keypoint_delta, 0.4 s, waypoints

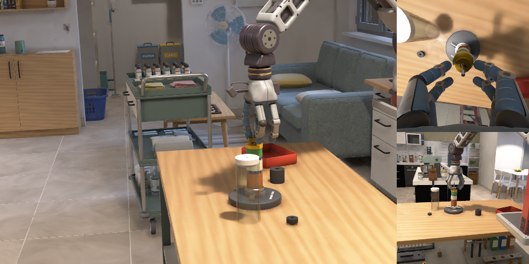R 147 394 1609, 0 100 0, -34 0 94, 41, tips 19 -28 146, 18 28 147, -18 28 146, -18 -28 147. Camera 572, -1 23 97, 100 3 0

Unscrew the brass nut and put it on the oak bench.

R501501502493500519506500479t500511500i500488500m500489500r500512500
